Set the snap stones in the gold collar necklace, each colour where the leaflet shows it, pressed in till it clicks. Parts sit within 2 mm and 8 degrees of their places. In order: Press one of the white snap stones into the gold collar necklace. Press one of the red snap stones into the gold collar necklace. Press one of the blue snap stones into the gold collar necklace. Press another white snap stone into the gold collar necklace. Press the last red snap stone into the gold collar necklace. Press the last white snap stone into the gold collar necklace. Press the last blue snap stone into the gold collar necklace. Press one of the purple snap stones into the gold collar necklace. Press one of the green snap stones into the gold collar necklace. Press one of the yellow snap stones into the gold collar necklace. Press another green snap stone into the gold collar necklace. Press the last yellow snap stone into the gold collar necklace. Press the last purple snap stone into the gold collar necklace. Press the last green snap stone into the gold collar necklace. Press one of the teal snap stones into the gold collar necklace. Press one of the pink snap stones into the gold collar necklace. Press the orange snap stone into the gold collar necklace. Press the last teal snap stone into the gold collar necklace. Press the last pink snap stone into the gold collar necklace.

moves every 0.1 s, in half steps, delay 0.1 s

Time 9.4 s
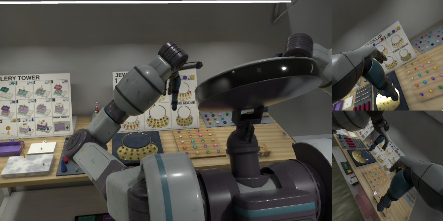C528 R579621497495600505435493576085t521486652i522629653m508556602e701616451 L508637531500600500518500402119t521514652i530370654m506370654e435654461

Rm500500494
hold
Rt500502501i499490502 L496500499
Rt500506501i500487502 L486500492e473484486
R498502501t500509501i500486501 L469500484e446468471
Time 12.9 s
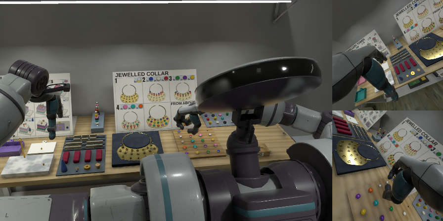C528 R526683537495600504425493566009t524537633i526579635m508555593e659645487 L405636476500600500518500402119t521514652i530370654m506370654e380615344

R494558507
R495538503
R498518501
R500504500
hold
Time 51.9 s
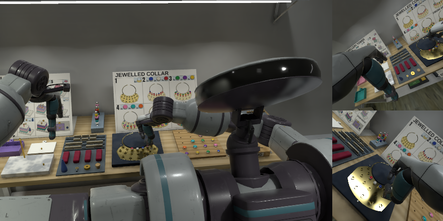C528 R484687525497600506457493590009t524537633i527578635m509555587e612655498 L405636476500600500518500402119t521514652i530370654m506370654e380615344

R607500543500498500500e605496480
R607500541500498500500e604494476
R607500541500498500500e602492474
R607500541e597490470
R607500543500498500500e592488467
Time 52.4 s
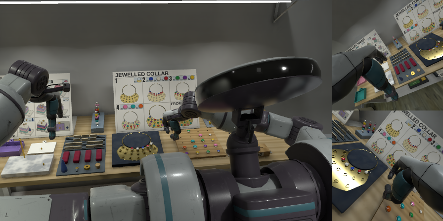C528 R509686534497600506455493589009t524537633i526579635m509555592e639654493 L405636476500600500518500402119t521514652i530370654m506370654e380615344

R607500543e591486462
R607500541500498500500e585488461
R607500541e581486460
R601502539498498499500e575486460
R595504538e564486461
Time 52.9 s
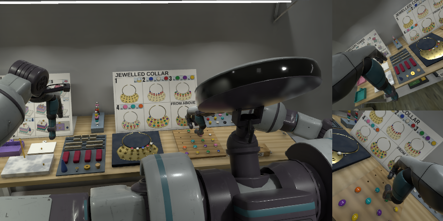C528 R540687546497600506454493588009t524537633i526579635m509555593e663651483 L405636476500600500518500402119t521514652i530370654m506370654e380615344

R581512532500498500500
R562522525
R538526514
R519526507
R505520503
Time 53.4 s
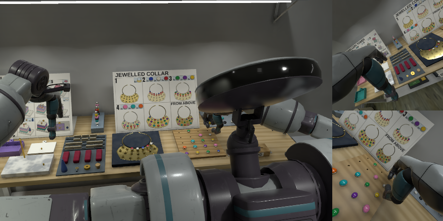C528 R558690554497600506452493588009t524537633i526579635m509555593e675650475 L405636476500600500518500402119t521514652i530370654m506370654e380615344

R501514502
R500506500
hold
hold
hold
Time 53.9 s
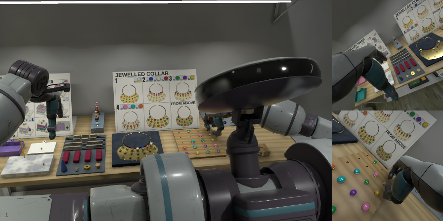C528 R559693554497600506453493588009t524537633i526579635m509555593e675651474 L405636476500600500518500402119t521514652i530370654m506370654e380615344

R498514499t500504500i500497500
R494524498t500505500i500495500
R496522499t500505500
R498510501t500503500i500495500
Rt500502500i500495500
Rt500502500
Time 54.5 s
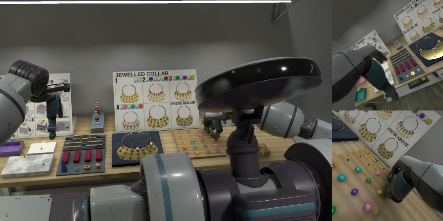C528 R558697554497600506453493588002t524542634i527574635m509555593e675653474 L405636476500600500518500402119t521514652i530370654m506370654e380615344

Rt500503500i500495500
Rt500504500i500495500
Rt500500499i500500499
Rt501502498i501498498m500500499
Rt501504497i501497497m500499496
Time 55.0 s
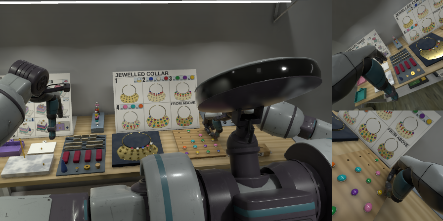C528 R558697554497600506453493588000t524544634i527570636m509555593e675653474 L405636476500600500518500402119t521514652i530370654m506370654e380615344

Rt501504498
Rm500500496
Rm500500496
R500498500m500500496
R500486500m500500496
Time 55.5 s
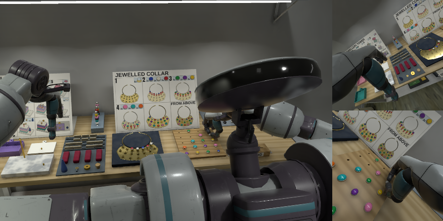C528 R558697554497600506453493588000t524544633i527570635m509554587e675653474 L405636476500600500518500402119t521514652i530370654m506370654e380615344

R495470497e498482508
R475456491500504500500m500500496
R451452483500506500500
R424464474500508500500m500500497
R409480467501510498500m500501498e430504545
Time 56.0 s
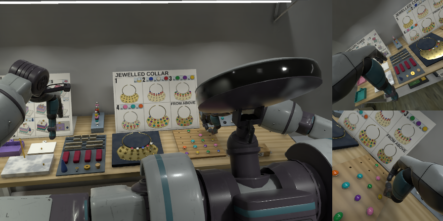C528 R553689552496600506455493589000t524544633i527570635m509554581e672651477 L406636476499600500518500402119t521514652i530370654m506370654e380615344

R402494465501510498500e419508547
R401498467501510498500e416510544
R402500465500510500500e412512541
R402500465500512500500e407512539
R402500465500512500500e405510537
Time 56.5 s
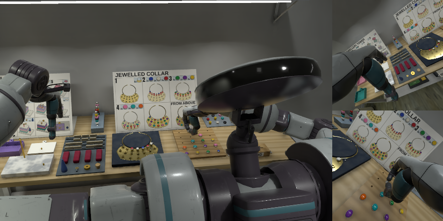C528 R529687544497600506463493593000t524544633i527570635m509555579e652653488 L405636476499600500518500402119t521514652i530370654m506370654e380615344

R402500465500510500500e402508532
R402500465501510498500e400508527
R404500466501510498500e396506524
R402500465500510500500e395506520
R404500464500510500500e394504515
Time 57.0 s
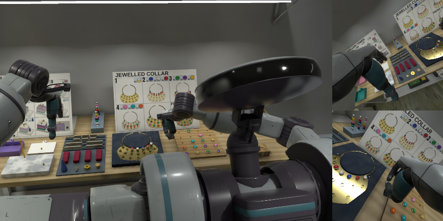C528 R504687535498600506472494596000t524544633i527570635m509555579e626655496 L405636476499600500518500402119t521514652i530370654m506370654e380615344

R402498464502510499500e392502510
R404500466502510499500e391502504
R404502466500512500500e392500500
R407502467500510500500e396500495
R417506470502508501500e409500492
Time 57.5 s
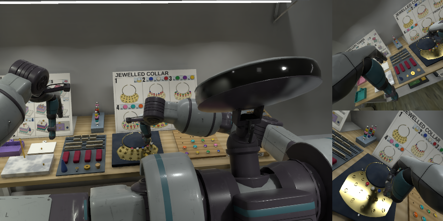C528 R479687526499600506482494598000t524544633i527570635m509555579e598656498 L405636476499600500518500402119t521514652i530370654m506370654e380615344

R434508476502508501500e426500491
R455512484
R473514491500502500500
R488514497
R496510499
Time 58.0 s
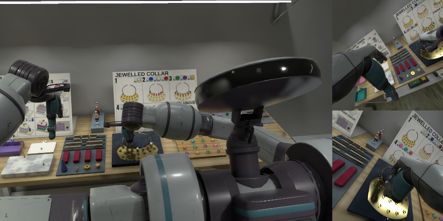C528 R463689520500600506487494599000t524544633i527570635m509555579e581656496 L405636476499600500518500402119t521514652i530370654m506370654e380615344

R500506500
hold
hold
hold
R500502500
R501506498502502501500
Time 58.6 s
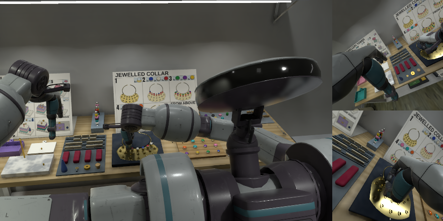C528 R463691520500600506487494599000t524544633i527570635m509555579e581657496 L405636476500600500518500402119t521514652i530370654m506370654e380615344

R501510498
R501512498
R500512500
R500512500
R500512500
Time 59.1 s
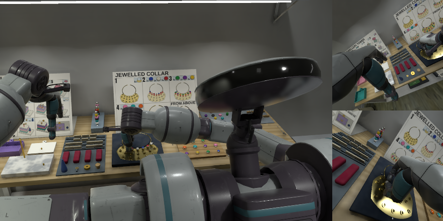C528 R463693520499600507488493599000t524544633i527570635m509555579e581659495 L405636476500600500518500402119t521514652i530370654m506370654e380615344

R500512500
R500512500
R500500500
hold
hold
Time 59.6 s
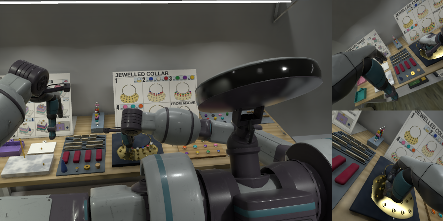C528 R463694520499600507488493599000t524544633i527570635m509555579e581660495 L405636476500600500518500402119t521514652i530370654m506370654e380615344

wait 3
R500500500m500501499
R500496500t500501500i500498500
R500484500t500499500i500501500m500499500
R504472499499496502500m500499501
R527466499499486502500t500499500i500502500
R553470502500476500500t500495500i499506500m500499507
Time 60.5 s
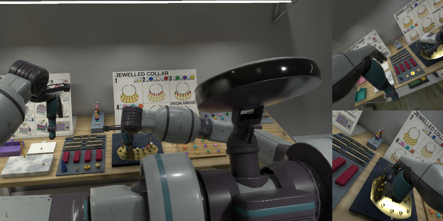C528 R463691520499600507487493599000t524544633i527571635m509555579e582659496 L405636476500600500518500402119t521514652i530370654m506370654e380615344

R574478503500468500500t500494500i499507500m500500507e602488515
R580488503498464499500i499506500m500500508e615490510
R582496501498462499500m500500507e621492503
R582500501498462499500m500500506
R584500502498462501500
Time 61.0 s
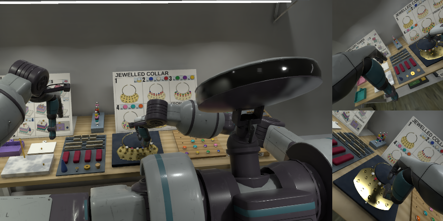C528 R480686520497600507461492592008t524538633i526578635m509554589e606656498 L405636476500600500518500402119t521514652i530370654m506370654e380615344

R584500502498462501500
R584500502498462501500e618492478
R584502502498462499500e614486475
R584500504498462499500e609484471
R582500503498462501500e604486466
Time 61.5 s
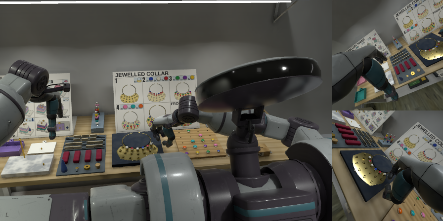C528 R502686520495600506432492573009t524537633i526579635m509555592e636655494 L405636476500600500518501402119t521514652i530370654m506370654e380615344

R582500501498462501500
R584502502498462501500
R584502502496462499500
R584500504496462499500
R582500503498460501500e570480461
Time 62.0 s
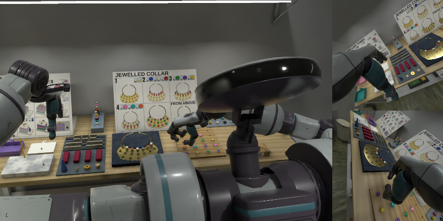C528 R523686520494600504412493546009t524537633i526579635m509555592e661651484 L405636476500600500518500402119t521514652i530370654m506370654e380615344

R584502504498460501500
R584500504498462499500
R582500501498462499500
R582502503498462499500
R582508503496462499500
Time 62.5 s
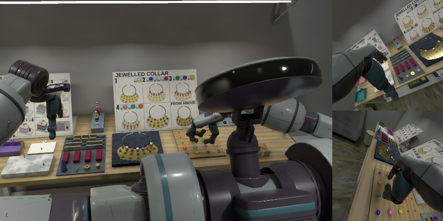C528 R544686521493600502401493513009t524537633i526579635m509555592e677648474 L405636476500600500518500402119t521514652i530370654m506370654e380615344

R574516503496466499500e527498476
R560522501498472499500e519498482
R539526500499482498500
R520526501499490498500
R508520502
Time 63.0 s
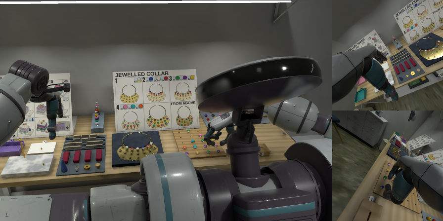C528 R561690521493600500401493487009t524537633i526579635m509555592e683648468 L405636476500600500518500402119t521514652i530370654m506370654e380615344

R502514501
hold
hold
hold
R501514498t500504500i500497500
